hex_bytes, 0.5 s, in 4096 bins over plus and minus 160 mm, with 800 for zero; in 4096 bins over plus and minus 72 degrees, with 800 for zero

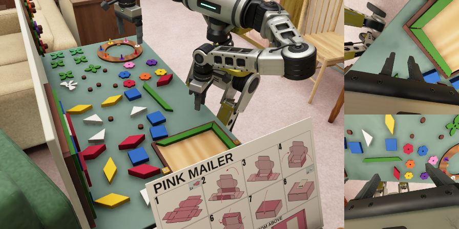R -163 480 1035, 0 100 0, -69 0 73, 110. L 107 651 816, 0 100 0, -49 0 -87, 32. Base. Camera 731, 0 65 76, 100 0 0

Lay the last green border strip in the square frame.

7F9809800800800800000800800800800800800B6A800800659
